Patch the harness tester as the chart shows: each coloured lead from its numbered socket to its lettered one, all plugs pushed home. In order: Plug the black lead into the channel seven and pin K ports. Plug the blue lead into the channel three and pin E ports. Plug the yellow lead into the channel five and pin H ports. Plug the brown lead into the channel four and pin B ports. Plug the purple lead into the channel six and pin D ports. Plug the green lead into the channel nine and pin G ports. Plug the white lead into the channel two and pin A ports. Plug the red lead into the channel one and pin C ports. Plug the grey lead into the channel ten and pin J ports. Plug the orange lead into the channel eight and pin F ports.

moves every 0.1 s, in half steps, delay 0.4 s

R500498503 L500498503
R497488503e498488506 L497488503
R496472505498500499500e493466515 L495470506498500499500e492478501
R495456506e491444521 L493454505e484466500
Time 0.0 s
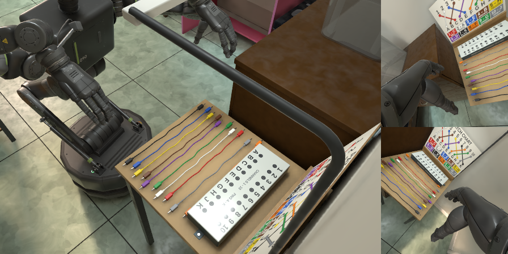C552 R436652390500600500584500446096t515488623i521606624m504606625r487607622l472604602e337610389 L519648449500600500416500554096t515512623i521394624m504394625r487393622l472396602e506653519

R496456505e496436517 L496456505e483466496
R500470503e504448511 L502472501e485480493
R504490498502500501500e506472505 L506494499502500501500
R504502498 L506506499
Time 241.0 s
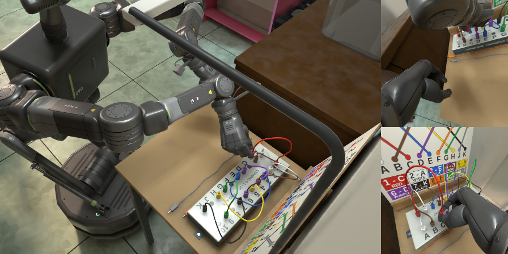C552 R548694379551586495491500400001t517536624i516557626m507545563r490543556l478542551e460643363 L519691431498600494405500530009t515470625i515437625m507456574r490460566l478461559e503649521

hold
R496498499t499509497i501489496
hold
hold
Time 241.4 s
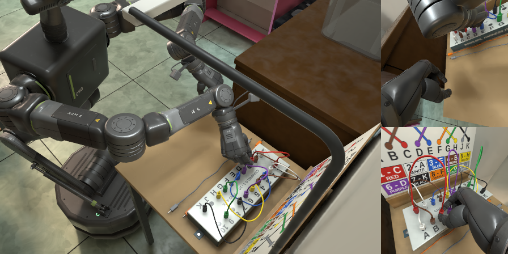C552 R548701378552585495491500400001t517535624i516558626m507545563r490543556l478542551e461651362 L518693433500600500406500534009t515470625i515437625m507456574r490460566l478461559e503649520

hold
R497496497 L497496497
hold
L497498497
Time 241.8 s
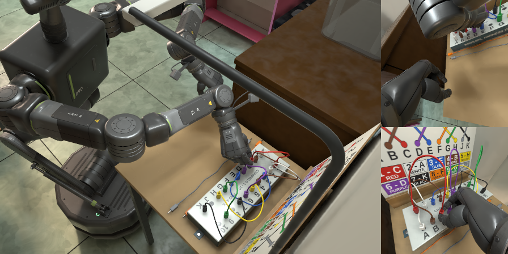C552 R548701378552585495491500400001t516535624i516557626m507545563r490543555l478542550e461651362 L518693433500600500406500534009t515470625i515437625m507456574r490460566l478461559e503649520

L497498497
hold
hold
R498500499
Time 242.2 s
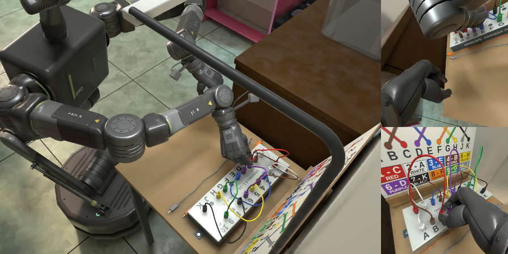C552 R548701378552585495491500400002t515535624i516557626m507545563r490543555l478542550e461651362 L518693432500600500406500534009t515470625i515437625m507456574r490460566l478461559e503649520

R498504499
R497506500
R497506500
R497508500
R498510499
Rt501510497i502488496
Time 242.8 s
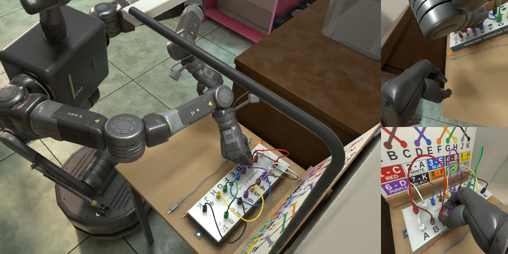C552 R548702378552585495491500400002t515535624i516557626m507545563r490543555l478542550e461652362 L518693432500600500406500534009t515470625i515437625m507456574r490460566l478461559e503649520

Rt501512496i502486495
Rt501514496i503485495
R497506500t501516495i503483494
Rt501518494i503481493 L498498499
